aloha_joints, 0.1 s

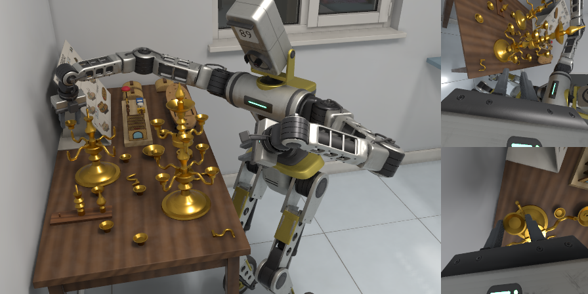R joints 118 59 -123 56 -90 91 92, 477 -581 998, -3 -26 -96, -99 16 -1, 45. L joints 96 62 -70 93 -39 87 -2, 409 185 1136, -12 -79 -61, -66 -39 64, 24. Torso joints 363. Base. Camera 1221 833 1743, -64 -58 -50, -67 75 -1
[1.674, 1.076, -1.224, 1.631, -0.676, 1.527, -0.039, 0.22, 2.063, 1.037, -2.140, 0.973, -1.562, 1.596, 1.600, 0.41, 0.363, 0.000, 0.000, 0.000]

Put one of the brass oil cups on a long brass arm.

[1.673, 1.077, -1.224, 1.631, -0.676, 1.527, -0.039, 0.22, 2.057, 1.084, -2.146, 1.024, -1.578, 1.574, 1.615, 0.32, 0.363, 0.000, 0.000, 0.000]
